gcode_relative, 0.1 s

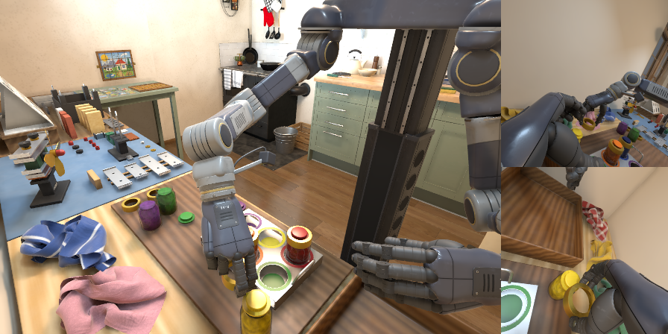R 585 98 142, -1 -3 -100, 28 96 -3, 50, tips 15 14 124, 23 79 125, 6 78 125, -10 41 57, -22 41 51. L 434 253 237, 7 -92 -38, -95 6 -32, 76, tips 15 -1 125, 21 -92 126, 4 -92 125, -12 -93 122, -28 -94 108. Base. Camera 757 375 524, -52 -72 -47, -81 59 0

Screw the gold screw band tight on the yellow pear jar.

T1 G91 G1 X-2.3 Y13.7 Z0.4 A-1.9 B0.5 C4.3 S35.3
T1 M100 (ring) 0.4 1.7 -0.7
T2 G91 G1 X0.2 Y0.7 Z-0.2 A0.0 B0.0 C0.0 S76.4
